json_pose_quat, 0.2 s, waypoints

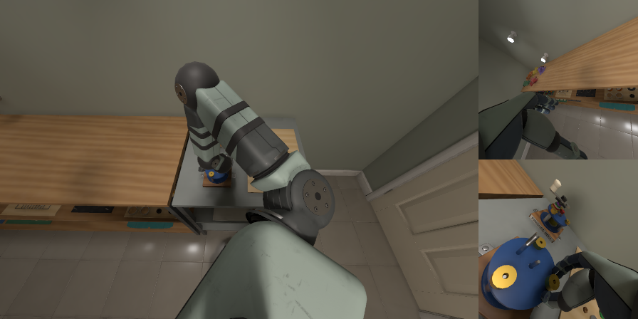R 385 -349 90, -1 0 -100, 51 -86 0, 33, tips 12 17 104, 20 62 105, 6 62 106, -8 34 55. L 511 279 422, 0 0 -100, -100 0 0, 81, tips 13 10 103, 18 -89 104, 3 -89 105, -11 -90 102. Base. Head -54 55. Camera 96 -57 733, 33 -46 -82, -81 -59 0
{"right": {"position": [0.385, -0.349, 0.090], "rotation": [0.000, -0.964, -0.266, 0.003], "gripper": 0.033, "thumb": [0.012, 0.017, 0.104], "index": [0.020, 0.062, 0.105], "middle": [0.006, 0.062, 0.106], "ring": [-0.008, 0.034, 0.055]}, "left": {"position": [0.511, 0.279, 0.422], "rotation": [0.001, 0.707, -0.707, 0.000], "gripper": 0.081, "thumb": [0.013, 0.010, 0.103], "index": [0.018, -0.089, 0.104], "middle": [0.003, -0.089, 0.105], "ring": [-0.011, -0.090, 0.102]}, "base": [0.000, 0.000, 0.000], "head": [-0.945, 0.961]}

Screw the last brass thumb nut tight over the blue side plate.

{"right": {"position": [0.386, -0.350, 0.091], "rotation": [0.001, -0.908, -0.420, 0.001], "index": [0.021, 0.062, 0.105], "middle": [0.005, 0.062, 0.106]}, "left": {"position": [0.511, 0.278, 0.422], "rotation": [0.000, 0.707, -0.707, 0.000]}, "base": [0.000, 0.000, -0.001], "head": [-0.935, 0.959]}
